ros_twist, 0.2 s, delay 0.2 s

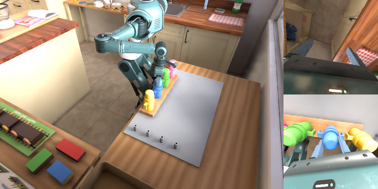R 250 -472 147, 0 -1 -100, 17 -99 1, 45. L 429 417 341, 0 0 -100, 0 100 0, 110. Base. Camera 401 -1276 791, -22 70 -68, 95 30 0

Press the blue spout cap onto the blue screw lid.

right_twist: {linear: {x: 0.000, y: 0.000, z: 0.024}, angular: {x: 0.00, y: 0.00, z: 0.00}}
right_gripper: {position: 0.036}
left_twist: {linear: {x: 0.000, y: 0.000, z: 0.000}, angular: {x: 0.00, y: 0.00, z: 0.00}}
left_gripper: {position: 0.110}
cmd_vel: {linear: {x: 0.000, y: 0.000}, angular: {z: 0.00}}
